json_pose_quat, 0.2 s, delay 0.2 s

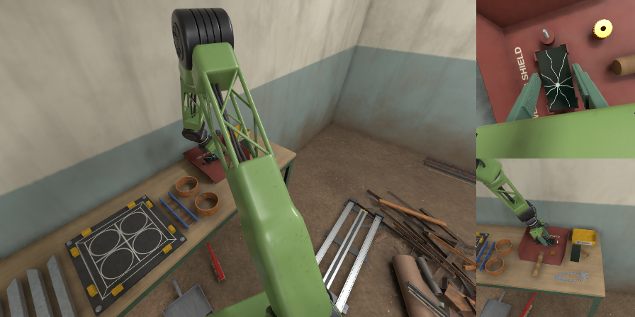R 869 -11 839, 19 -43 -88, -92 -40 0, 58. Base. Camera 21 166 1523, 73 -26 -64, -34 -94 0
{"arm": {"position": [0.869, -0.011, 0.839], "rotation": [0.132, 0.813, -0.530, 0.201], "gripper": 0.058}, "base": [0.000, 0.000, 0.000]}

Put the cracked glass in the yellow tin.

{"arm": {"gripper": 0.047}}
